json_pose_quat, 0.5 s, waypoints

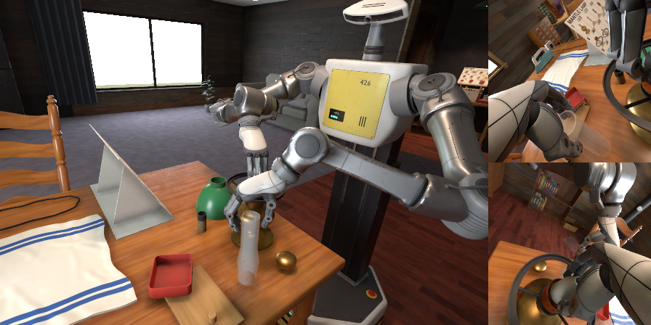R 544 -10 974, 1 -1 -100, 44 90 0, 38, tips 14 24 134, 26 78 136, 7 79 135, -11 73 132. L 661 114 939, 0 0 -100, -80 61 0, 48, tips 13 -19 134, 25 -83 136, 6 -83 135, -11 -84 132. Base. Camera 1005 504 1317, -57 -72 -40, -79 61 5
{"right": {"position": [0.544, -0.010, 0.974], "rotation": [0.005, 0.226, 0.974, -0.002], "gripper": 0.038, "thumb": [0.014, 0.024, 0.134], "index": [0.026, 0.078, 0.136], "middle": [0.007, 0.079, 0.135], "ring": [-0.011, 0.073, 0.132]}, "left": {"position": [0.661, 0.114, 0.939], "rotation": [0.003, 0.444, -0.896, 0.001], "gripper": 0.048, "thumb": [0.013, -0.019, 0.134], "index": [0.025, -0.083, 0.136], "middle": [0.006, -0.083, 0.135], "ring": [-0.011, -0.084, 0.132]}, "base": [0.000, 0.000, 0.000]}

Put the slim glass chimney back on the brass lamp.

{"right": {"position": [0.545, -0.012, 1.030], "rotation": [0.005, 0.230, 0.973, -0.002], "gripper": 0.054, "thumb": [0.013, 0.014, 0.134], "index": [0.025, 0.087, 0.136], "middle": [0.006, 0.087, 0.135], "ring": [-0.011, 0.087, 0.132]}, "left": {"position": [0.661, 0.114, 0.941], "rotation": [0.002, 0.444, -0.896, 0.000], "gripper": 0.023, "thumb": [0.015, -0.036, 0.132], "index": [0.024, -0.071, 0.134], "middle": [0.006, -0.076, 0.135], "ring": [-0.011, -0.073, 0.132]}}
